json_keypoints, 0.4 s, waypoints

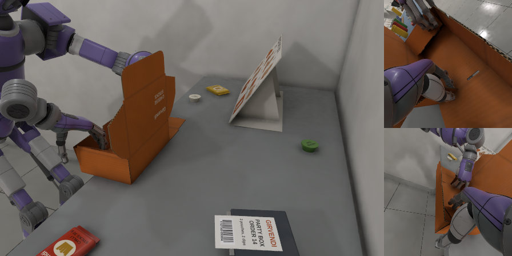R 525 -143 912, 2 5 -100, 31 95 5, 87, tips 15 -1 124, 21 105 125, 4 99 126, -12 97 121. L 603 93 866, 21 24 -95, -13 97 22, 0, tips 17 -37 126, 25 -49 120, 2 -44 82, -23 -115 120. Base. Camera 1082 -598 1336, -39 79 -47, 90 44 0
{"right": {"points": [522.9, -148.7, 1032.2, 508.3, -193.8, 909.6, 541.2, -91.8, 915.1], "thumb": [15.3, -0.7, 124.1], "index": [21.3, 104.5, 124.6], "middle": [4.0, 98.7, 125.5], "ring": [-12.5, 97.0, 121.4]}, "left": {"points": [578.2, 64.8, 980.2, 601.7, 103.1, 868.5, 604.3, 83.7, 864.2], "thumb": [16.8, -36.8, 126.2], "index": [25.3, -49.0, 120.1], "middle": [2.0, -44.1, 81.8], "ring": [-23.4, -114.5, 120.0]}, "base": [0.0, 0.0, 0.000]}

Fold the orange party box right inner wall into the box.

{"right": {"points": [517.1, -133.1, 1031.9, 491.1, -169.5, 909.2, 551.4, -85.8, 915.0], "thumb": [15.1, -1.2, 124.4], "index": [21.0, 97.2, 125.4], "middle": [4.0, 98.0, 125.7], "ring": [-12.3, 90.9, 121.6]}, "left": {"points": [579.4, 65.8, 960.8, 600.1, 108.2, 850.0, 602.6, 89.0, 844.9], "thumb": [20.7, -51.2, 122.5], "index": [20.4, -39.3, 115.2], "middle": [2.0, -44.0, 82.3], "ring": [-21.1, -111.2, 121.6]}}
